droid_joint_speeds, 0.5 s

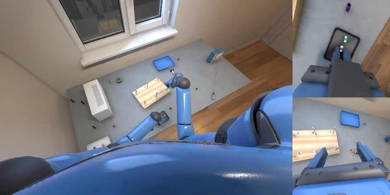R joints 10 -1 113 5 -69 139, 567 -284 250, 69 -5 -72, 35 -85 39, 94. L joints -55 10 68 0 -55 0, 356 -179 22, 21 -31 -93, -82 -57 0, 13. Torso joints 805. Base. Camera 94 -12 931, 46 -8 -88, -18 -98 0

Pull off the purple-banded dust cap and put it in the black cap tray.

[0.00, 0.00, 0.00, 0.00, 0.00, 0.00, 0.00, 0.00, -0.01, 0.03, 0.00, -0.02, 0.00, 0.71, 0.000, 0.000, 0.000, 0.000]
